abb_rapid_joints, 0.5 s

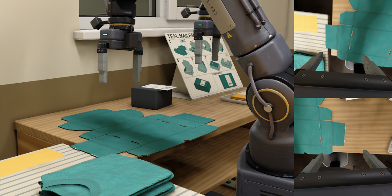R joints -12 12 4 101 -21 75 23, 406 -184 200, 0 0 -100, 0 -100 0, 110. L joints -5 28 15 86 -31 81 22, 478 174 174, -5 11 -99, -12 -99 -11, 110. Torso joints 440. Base. Camera -134 952 326, 55 -81 -20, -83 -56 1
T_ROB_R: MoveAbsJ [-12.2,11.7,4.0,100.6,-20.8,74.5,22.9], vmax, fine, tool0;
T_ROB_R: g_MoveTo 110.0;
T_ROB_L: MoveAbsJ [-5.3,28.5,14.8,85.6,-31.4,81.0,22.1], vmax, fine, tool0;
T_ROB_L: g_MoveTo 110.0;
Set_torso [440.1];
Set_base [0.0,0.0,0.0];

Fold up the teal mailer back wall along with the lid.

T_ROB_R: MoveAbsJ [-12.2,11.7,4.0,100.7,-20.8,74.4,23.0], vmax, fine, tool0;
T_ROB_L: MoveAbsJ [10.9,46.8,40.6,80.1,-50.9,83.7,27.3], vmax, fine, tool0;
Set_torso [440.9];
Set_base [0.0,-0.2,0.0];
